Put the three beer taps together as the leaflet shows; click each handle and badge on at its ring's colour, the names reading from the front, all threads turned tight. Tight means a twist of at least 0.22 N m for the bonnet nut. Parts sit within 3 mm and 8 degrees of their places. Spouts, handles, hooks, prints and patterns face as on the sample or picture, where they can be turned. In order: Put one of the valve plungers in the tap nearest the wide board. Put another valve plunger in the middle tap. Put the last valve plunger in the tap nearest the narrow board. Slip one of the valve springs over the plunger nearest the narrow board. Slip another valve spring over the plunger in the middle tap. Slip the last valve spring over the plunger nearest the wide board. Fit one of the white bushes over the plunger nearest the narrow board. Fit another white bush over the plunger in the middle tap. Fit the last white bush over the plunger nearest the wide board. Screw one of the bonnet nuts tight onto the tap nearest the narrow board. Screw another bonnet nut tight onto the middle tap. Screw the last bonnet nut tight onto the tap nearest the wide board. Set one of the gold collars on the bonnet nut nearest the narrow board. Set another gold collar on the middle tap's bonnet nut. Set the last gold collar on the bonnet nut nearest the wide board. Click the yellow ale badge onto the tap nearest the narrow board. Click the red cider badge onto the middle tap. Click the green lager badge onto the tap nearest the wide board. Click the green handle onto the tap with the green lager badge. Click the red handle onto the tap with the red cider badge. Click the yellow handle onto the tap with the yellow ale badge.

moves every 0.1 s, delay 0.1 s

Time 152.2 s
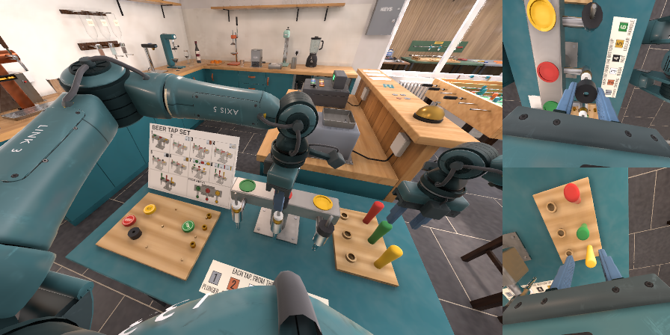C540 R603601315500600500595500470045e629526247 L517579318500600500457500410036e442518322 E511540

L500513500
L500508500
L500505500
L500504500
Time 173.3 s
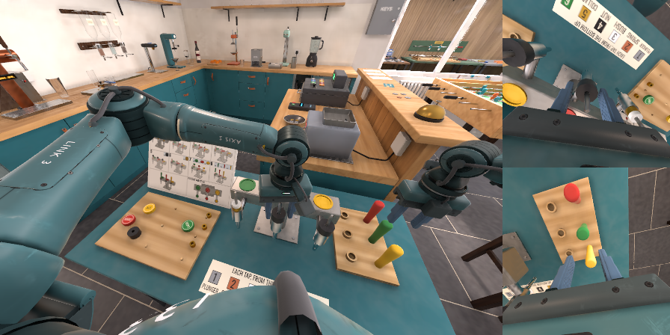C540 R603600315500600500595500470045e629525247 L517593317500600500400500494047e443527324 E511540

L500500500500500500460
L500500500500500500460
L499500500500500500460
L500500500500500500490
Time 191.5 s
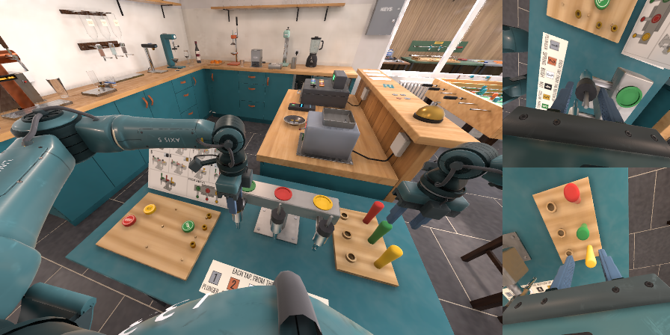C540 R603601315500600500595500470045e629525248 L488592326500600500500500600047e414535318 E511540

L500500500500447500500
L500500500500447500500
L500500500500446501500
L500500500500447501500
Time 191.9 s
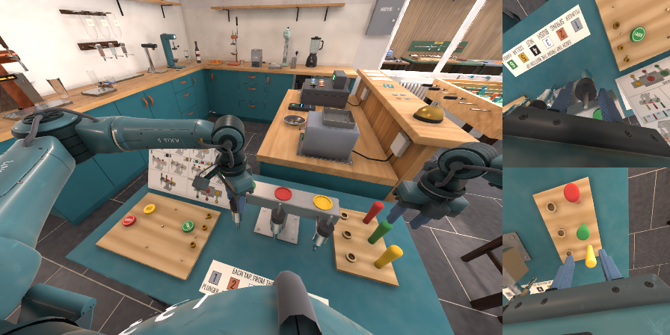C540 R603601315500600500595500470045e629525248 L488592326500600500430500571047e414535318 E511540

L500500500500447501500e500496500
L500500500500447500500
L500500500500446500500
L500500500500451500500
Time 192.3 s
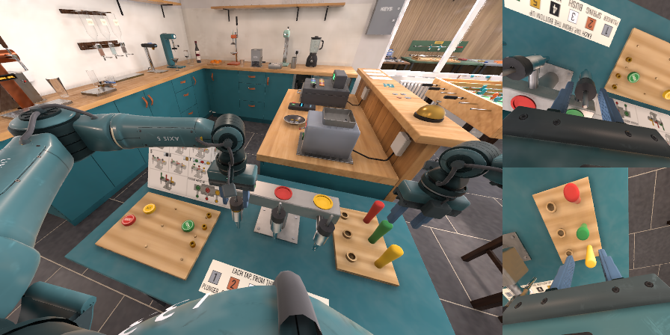C540 R603600315500600500595500470045e629525247 L488591326500600500400500500047e413534318 E511540

L500500500500469501500
hold
hold
L500500500500500500460
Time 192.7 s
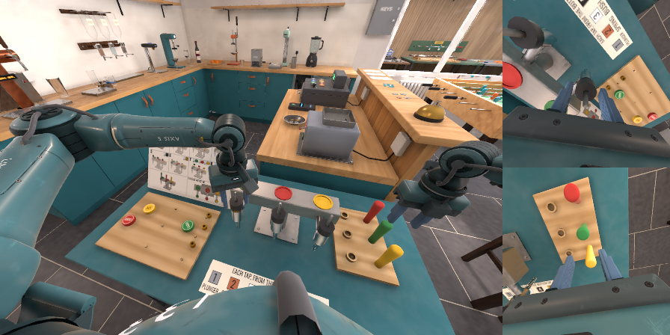C540 R603600315500600500595500470045e629525247 L488591326499600500404500473047e414534318 E511540

L500500500500500500460
L500500500500500500460
L500500500500500500463
L499500500500504500500
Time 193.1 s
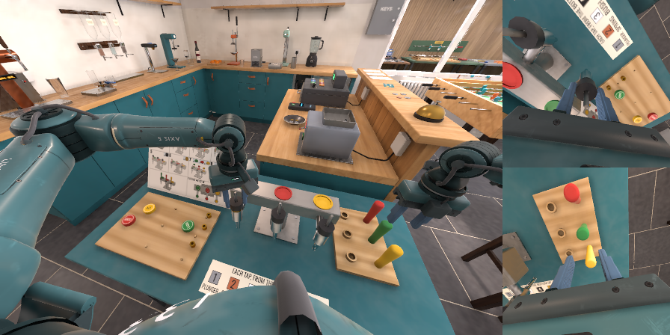C540 R603600315500600500595500470045e629525247 L488591326500600500404500472036e414534318 E511540

L499500500500522500500
L499500500500542500500
L499500500500551499500e500500500
Re500499501 L499500500500553499500
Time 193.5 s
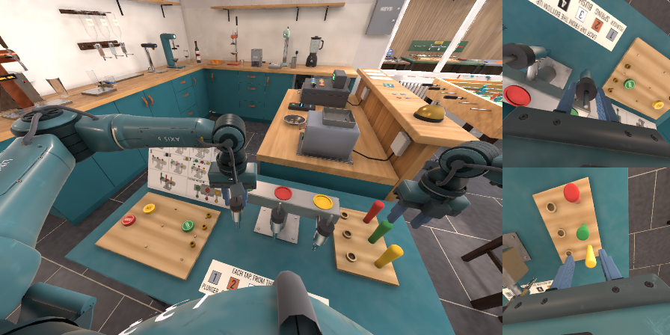C540 R603600315500600500595500470045e629525247 L488591326500600500401500513036e414534318 E511540

L499500500500554499500e498498499
L499500500499554499500
L499500500499553499500
L499500500499553499500
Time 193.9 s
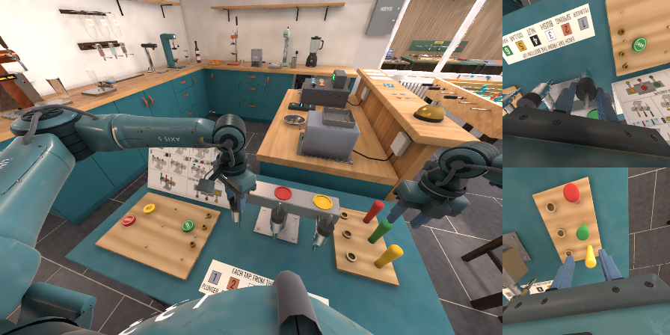C540 R603600315500600500595500470045e629525247 L488591326499600500447499585036e414534318 E511540

L499500500499553499500
L499500500499554499500e497498499
L499500500499553499500
L499500500499554499500
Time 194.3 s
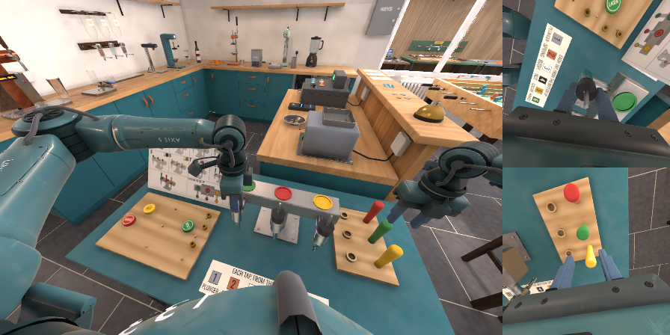C540 R603600315500600500595500470045e629525247 L488591326500600501523500597036e414534318 E511540

L499500500499553500500
L499500500499554500500
L499500500500553500500
L499500500500553500500e500499500
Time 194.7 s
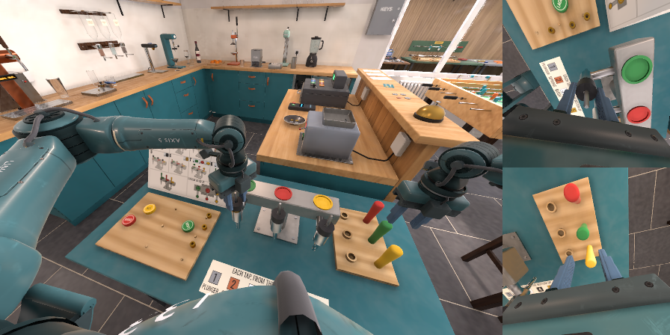C540 R603600315500600500595500470045e629525247 L488592326500600500585500553036e414535318 E511540

L499500500499553500500
L499500500500553500500
L499500500500553499500
L499500500499554499500
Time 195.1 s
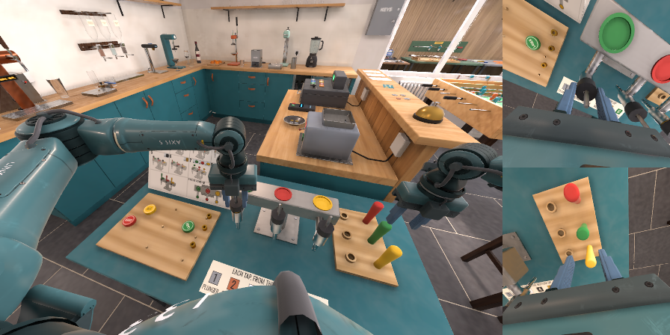C540 R603601315500600500595500470045e629525247 L488592326500600500597500478036e414536318 E511540

L499500500500553499500e501499500
L499500500500553499500
L500500500499553499500
L500500500499549499500
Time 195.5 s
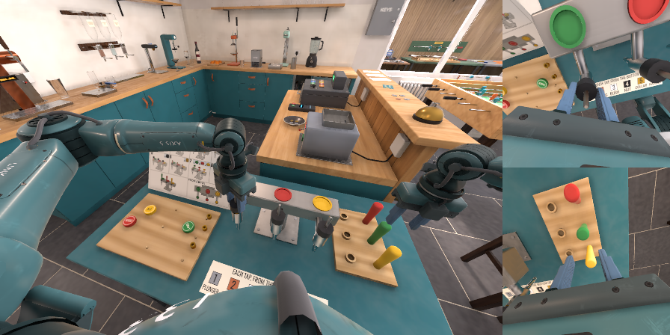C540 R603602315500600500595500470045e629526248 L488593326499600500553501415036e414537318 E511540

L500500500499531499500
L500500500499512499500
hold
hold
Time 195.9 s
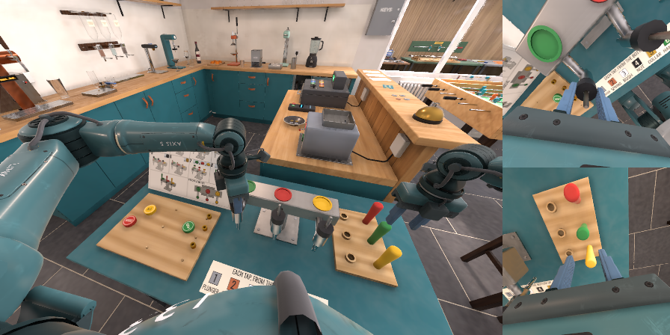C540 R603602315500600500595500470045e629526248 L488593326499600500528501404036e414537318 E511540

L500500500499500499511
hold
hold
L500500500500500500500
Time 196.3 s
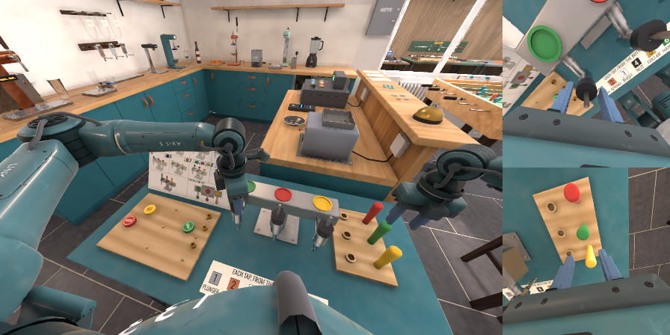C540 R603602315500600500595500470045e629526248 L488593326500600500528500404047e414537318 E511540

L500500500500497500500
L500500500500479500500
Re500500499 L500500500500458500500e500497500
L500500500500449501500
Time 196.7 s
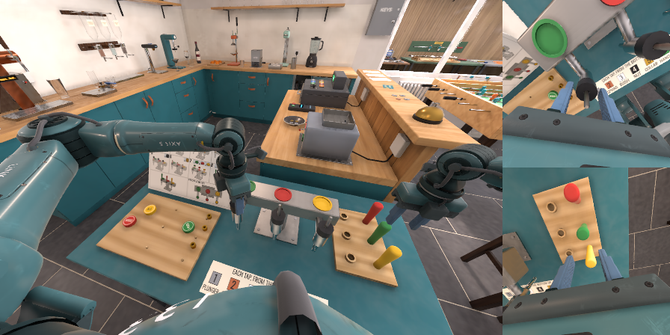C540 R603601315500600500595500470045e629525248 L488593326500600500556500417047e414537318 E511540

L500499500499447501500
L500500500499446500500
L500501500500447500500
L500500499500447501500e500498500
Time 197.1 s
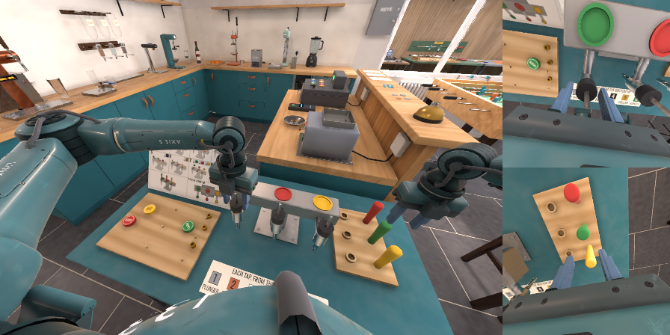C540 R603601315500600500595500470045e629525248 L488593327500600500598500480047e414536318 E511540

L500500499500447501500
L500500500500446500500
L500500500500446500500
L500500500500447500500e501499500
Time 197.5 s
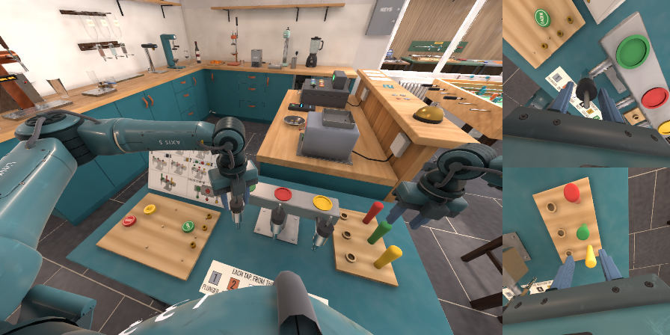C540 R603601315500600500595500470045e629525248 L488593326500600500583500556047e414536318 E511540

L500500500500448501500
L500500500500447501500
L500500500500446500500
Re500500499 L500500500500447500500e499497500
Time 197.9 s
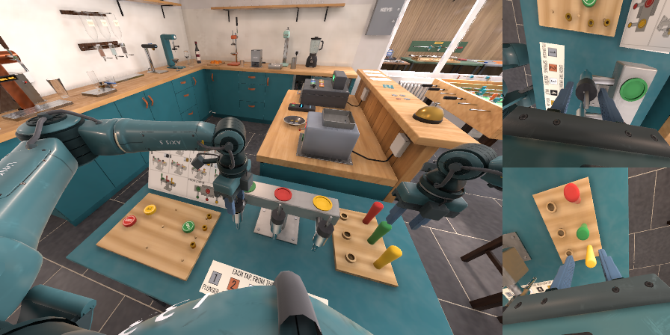C540 R603601315500600500595500470045e629525248 L488593326500600500519500598047e414537318 E511540

L500500500500447500500
L500500500500447501500
L500500500500447500500
L500500500500447500500
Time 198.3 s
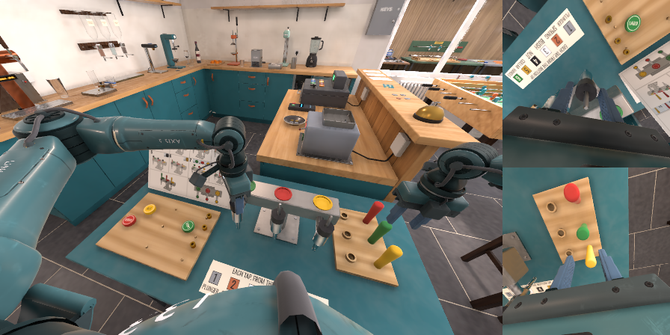C540 R603601315500600500595500470045e629525248 L488592326500600500444500583047e414535318 E511540

L500500500500447500500
L500500500500447501500e500496500
L500500500499447501500
L500499501500446500500
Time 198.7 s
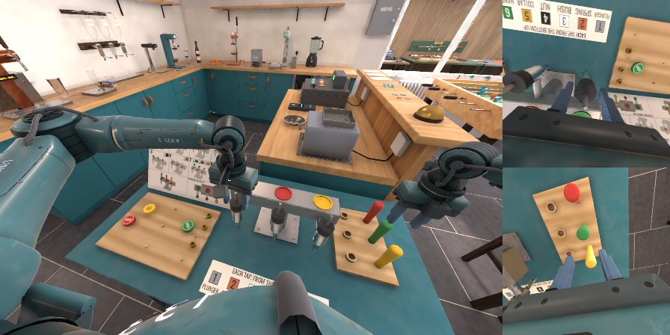C540 R603600315500600500595500470045e629524248 L488591326500600500404500529047e414534318 E511540

L500499500500450500500
L500500500500469500500
L500500500500489500500
L500500500500498500500
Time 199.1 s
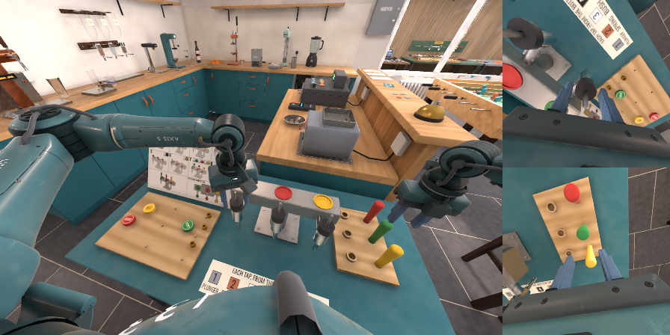C540 R603600315500600500595500470045e629524247 L488591326500600500404500472047e413534318 E511540

L500500500500500500460
L500500500500500500460
L500500500500500500460
L500500500500500500462
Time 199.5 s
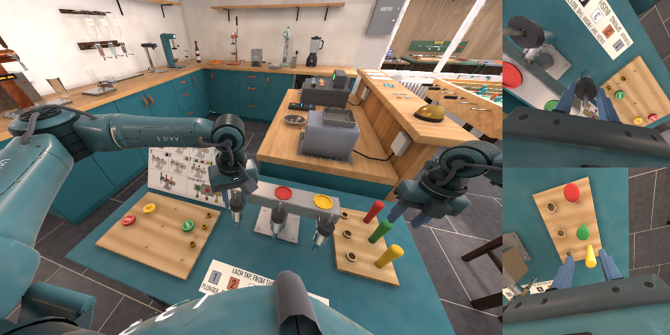C540 R603600315500600500595500470045e629524247 L488591326500600500404500472036e413534318 E511540

hold
hold
L499500500500504501500
L499500500500522501500
L499501500500542500500
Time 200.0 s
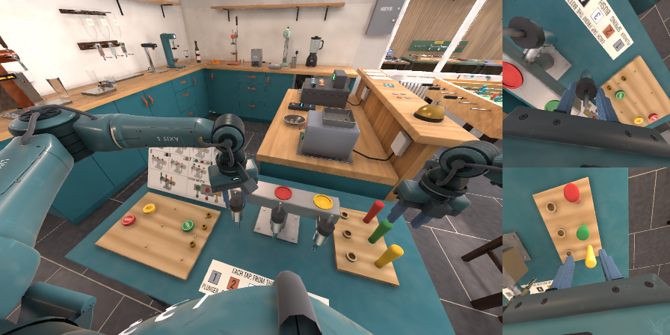C540 R603600315500600500595500470045e629524247 L488591326500600500403500478036e413534318 E511540

L499501500500552500500
L499501500500553500500e500497500
L499500500500554500500
L499500500500554500500
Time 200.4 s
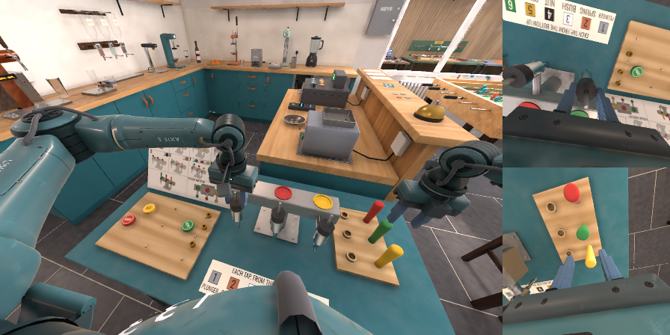C540 R603600315500600500595500470045e629524247 L488591326500600500413500550036e414534318 E511540

L499500500500553499500
L499500500500553499500
L499500500500554499500
L499500500500553499500e500500500
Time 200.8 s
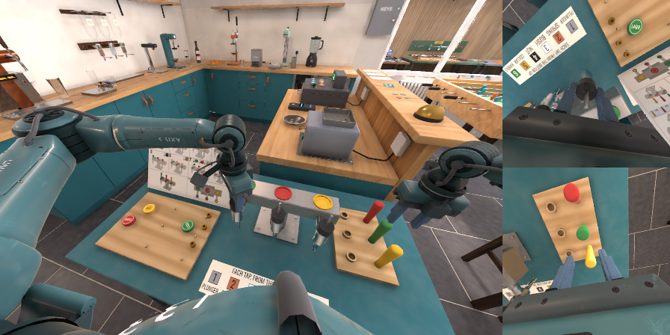C540 R603600315500600500595500470045e629524247 L488591326500600500474500596036e414535318 E511540

Re501500499 L499500500500554499500
L499500500500553499500
L499500500500554499500e498498499
L499500500500554499500
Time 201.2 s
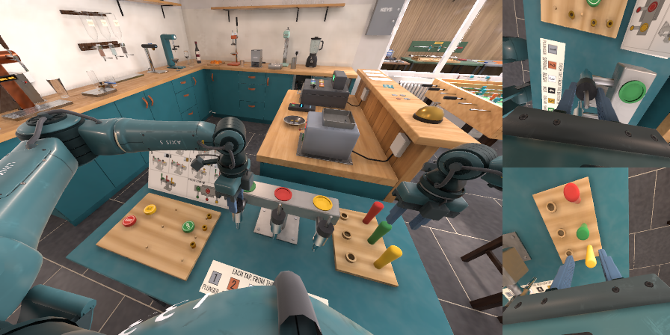C540 R603601315500600500595500470045e629525247 L488592326500600500550500587036e414536318 E511540

L499500500500554499500
L499500501500553499500
L499500501500553499500
L499500501500554499500
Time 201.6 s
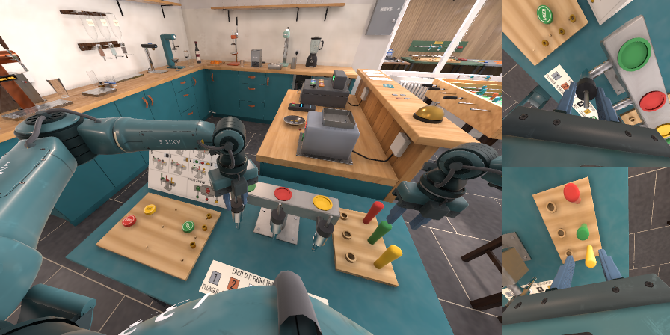C540 R603601315500600500595500470045e629525248 L488592326500600500597500525036e414536318 E511540

L499500501500553499500
L499500501500553499500e498498499
L499500501500554499500
L500500501500554499500
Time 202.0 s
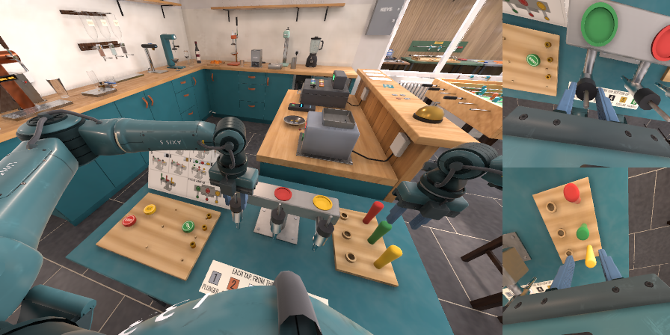C540 R603601315500600500595500470045e629525248 L488592326499600500586501450036e414535318 E511540

L500500501500553499500
L500500500499549499500
L500500500499532499500
L500500500499512499500
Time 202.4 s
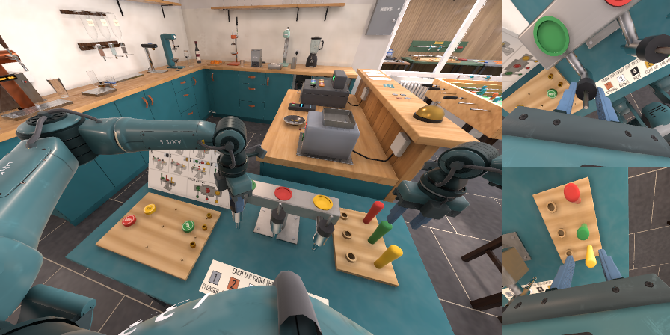C540 R603601315500600500595500470045e629525247 L488592326499600501531501405036e414536318 E511540

hold
hold
L500500500499500499511
hold
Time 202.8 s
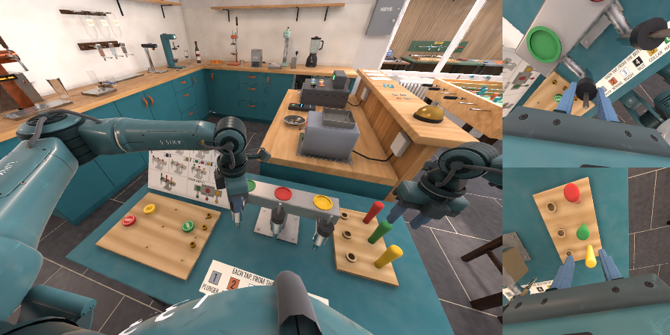C540 R603601315500600500595500470045e629525247 L488592326499600501526501403036e414536318 E511540

hold
hold
L500500500500496500500
L500500500500478500500e500498500
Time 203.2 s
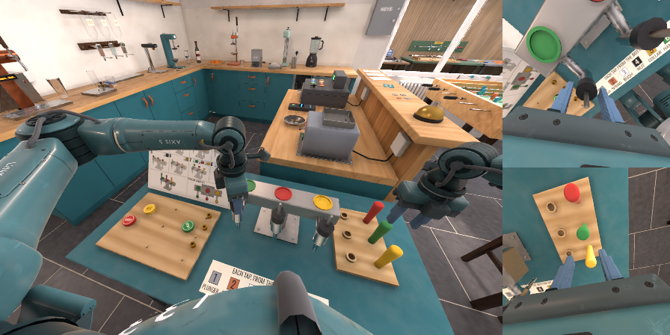C540 R603601315500600500595500470045e629525247 L488592326500600500526500404047e414536318 E511540

L500500500500458500500
L500500500500448500500
L500501500499448500500e499498499
L500500500500447500500
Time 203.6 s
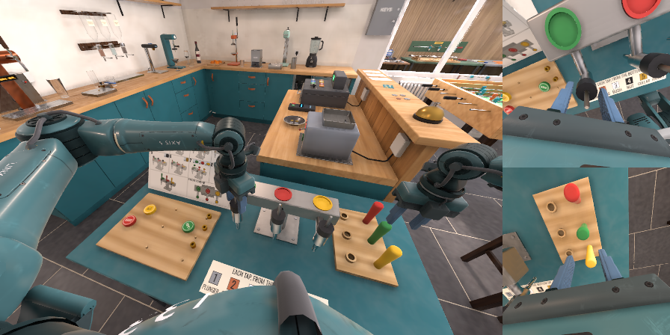C540 R603601315500600500595500470045e629526247 L488593326500600500576500435047e414536318 E511540

L500499500500447501500
L500499500500447501500
L500500500500447500500
L500500500500446500500
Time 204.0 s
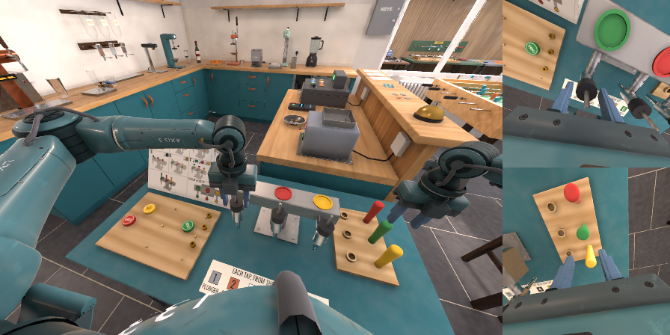C540 R603600315500600500595500470045e629525247 L488592326500600500600500508047e414535318 E511540

L500500500500447500500
L500500500500447501500e500499501
L500500500500446501500
L500501500500447500500
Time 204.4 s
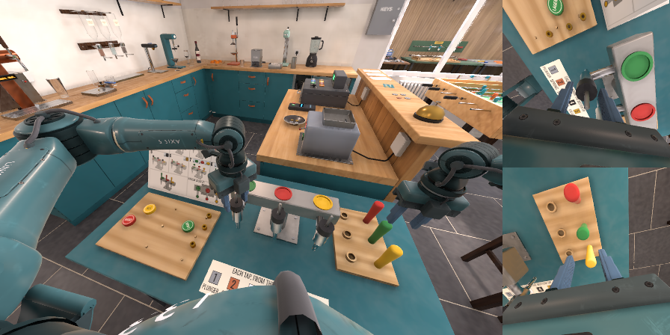C540 R603601315500600500595500470045e629525247 L488593326500600500572500570047e414536318 E511540

Re500501499 L500501500500447500500e499498500
L500500500500447500500
L500499500500448500500
L500499500500447500500
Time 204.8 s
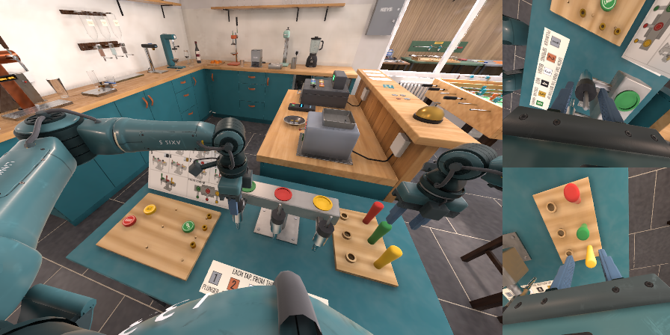C540 R603601315500600500595500470045e629525248 L488593326500600500492500600047e414536318 E511540

L500500500500446501500
L500501500499447501500e500497500
L500500500500447500500
L500499500500447500500
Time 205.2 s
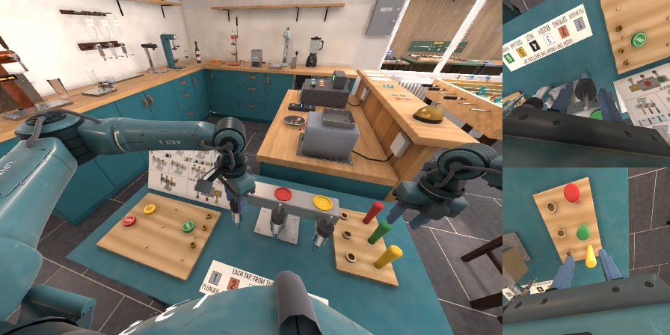C540 R603601315500600500595500470045e629525247 L488592326500600500424500564047e414535318 E511540

L500500500500447500500
L500501500500446501500
L500500500500451501500
L500500500500468500500
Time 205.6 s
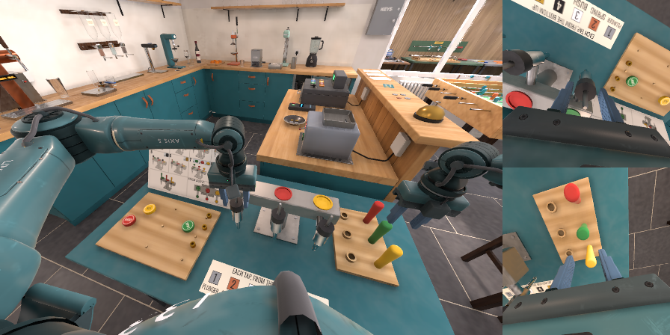C540 R603600315500600500595500470045e629525247 L488592326500600500400500492047e414535318 E511540

L500500500
hold
L500500500500500500460
L500500500500500500460
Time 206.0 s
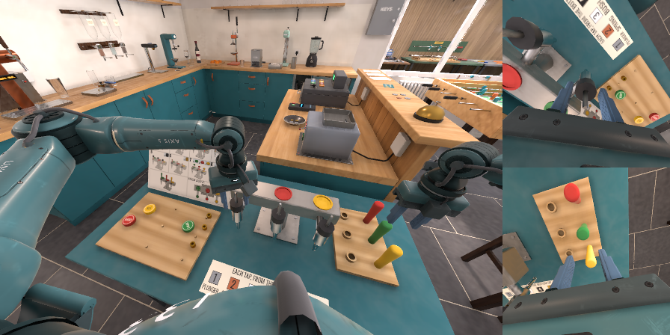C540 R603600315500600500595500470045e629525247 L488592326500600500404500474046e414535318 E511540

L500500500500500500460
L499500500500500501464
L499500500500504500500
L499500500500522500500
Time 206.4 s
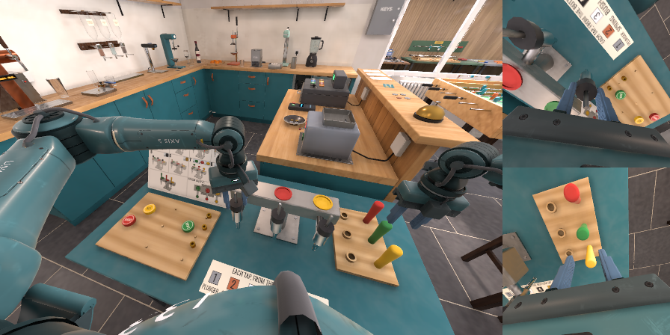C540 R603601315500600500595500470045e629525247 L488592326500600500403500474036e413535318 E511540

L499500500500541500500
L499500500500551500500e500496500
L499500500500553500500
L499500500500554500500
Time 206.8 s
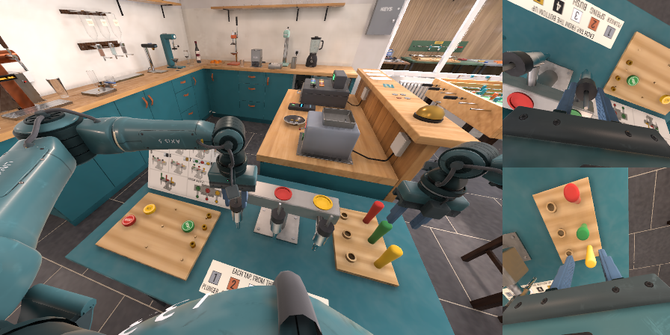C540 R603601315500600500595500470045e629525247 L488592326500600500403500523036e414535318 E511540

L499500500500553500500
L499500500500553499500
L499500500500554499500
L499500500500553499500
